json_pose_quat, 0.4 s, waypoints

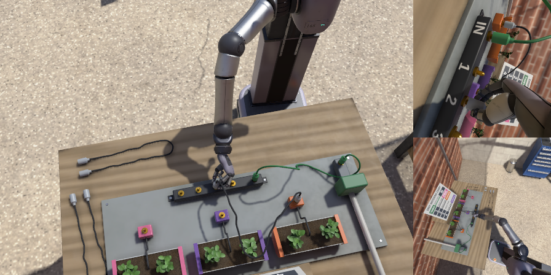R 638 -436 897, 53 -60 -60, 76 64 3, 14, tips 10 25 104, 20 50 105, 6 53 105, -8 36 47. Base. Camera 1119 -522 2263, -44 4 -90, 11 99 0
{"arm": {"position": [0.638, -0.436, 0.897], "rotation": [0.412, 0.383, 0.808, -0.176], "gripper": 0.014, "thumb": [0.010, 0.025, 0.104], "index": [0.020, 0.050, 0.105], "middle": [0.006, 0.053, 0.105], "ring": [-0.008, 0.036, 0.047]}, "base": [0.000, 0.000, 0.000]}

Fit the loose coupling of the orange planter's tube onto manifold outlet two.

{"arm": {"position": [0.638, -0.436, 0.899], "rotation": [0.410, 0.382, 0.809, -0.177], "gripper": 0.000, "thumb": [0.019, 0.056, 0.090], "index": [0.017, 0.036, 0.099], "middle": [0.004, 0.037, 0.097], "ring": [-0.009, 0.036, 0.047]}}
